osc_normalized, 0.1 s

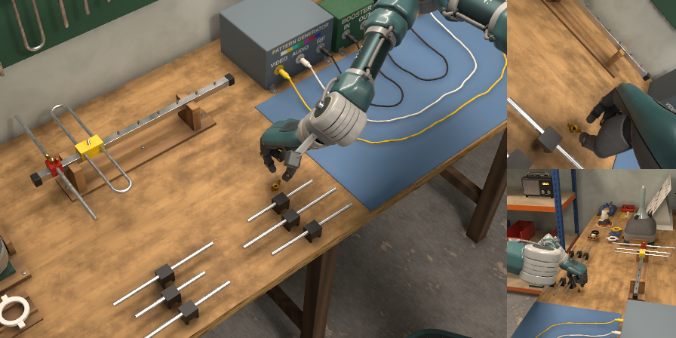R 502 -113 41, 1 0 -100, 93 -37 1, 7, tips 15 31 125, 15 62 125, 6 44 74, -10 40 66, -21 39 60. Base. Camera 281 762 1086, 19 -63 -76, -96 -30 0

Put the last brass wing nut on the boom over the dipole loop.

[0.000, 0.000, -0.042, 0.001, 0.003, -0.007, 0.85, 0.000, 0.000, 0.000, 0.000, 0.000, 0.000, 0.000, 0.000, 0.000, 0.000, 0.000, 0.000, 0.000, 0.000, 0.000, 0.000, 0.000, 0.000]
